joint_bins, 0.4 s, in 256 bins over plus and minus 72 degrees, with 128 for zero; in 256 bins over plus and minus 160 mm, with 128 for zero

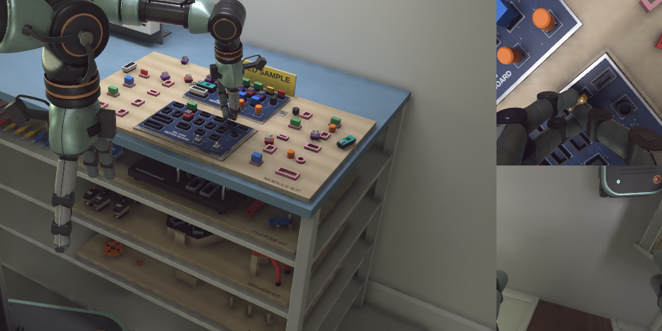R joints -24 88 132 71 -74 -46, 328 -369 1069, 0 0 -100, 0 100 0, 126, tips 0 -75 146, 12 74 147, -12 74 147. L joints -1 6 89 -2 -85 114, 426 309 837, 6 15 -99, 40 -91 -11, 0, tips 0 3 143, 12 -8 147, -12 1 143. Torso joints 877. Base. Camera 586 -1018 1584, -7 83 -55, 99 13 6

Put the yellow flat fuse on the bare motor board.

128 128 128 128 128 128 255 128 128 128 128 128 128 128 128 128 129 124 126 119 128 130 0 128 128 128 128 128 128 128 128 128 128 128 128 128
